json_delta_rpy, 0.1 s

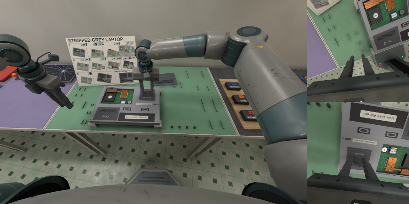R 581 52 64, 1 0 -100, 1 100 0, 40. L 429 420 135, 0 0 -100, -25 -97 0, 30. Base. Camera 127 4 551, 62 2 -78, 3 -100 0

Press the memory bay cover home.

{"right": {"position": {"x": 0.1, "y": 0.0, "z": 2.8}}}
